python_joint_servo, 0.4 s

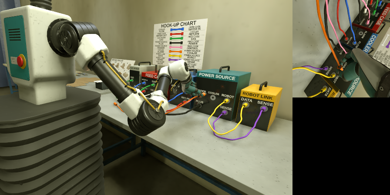R joints 10 42 115 22 -67 -60, 525 -461 156, 51 -71 -48, 64 69 -34, 4, tips 15 34 123, 17 61 125, 7 45 63, -10 43 56, -22 42 51. Torso joints 319. Base. Camera -341 -666 377, 82 50 -28, 53 -85 3
arm.servo_j([0.171, 0.739, 2.008, 0.380, -1.163, -1.046])
arm.gripper.move(0.004)
arm.move_thumb(0.015, 0.034, 0.123)
arm.move_index(0.017, 0.061, 0.125)
arm.move_middle(0.007, 0.045, 0.063)
arm.move_ring(-0.010, 0.043, 0.056)
arm.move_little(-0.022, 0.042, 0.051)
torso.move(0.319)
base.move(0.000, 0.000, 0.000)

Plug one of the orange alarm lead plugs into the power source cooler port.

arm.servo_j([0.380, 0.772, 1.755, 0.790, -1.210, -1.441])
arm.gripper.move(0.000)
arm.move_thumb(0.019, 0.065, 0.108)
arm.move_index(0.022, 0.028, 0.108)
arm.move_ring(-0.010, 0.043, 0.055)
base.move(0.000, 0.000, 0.001)
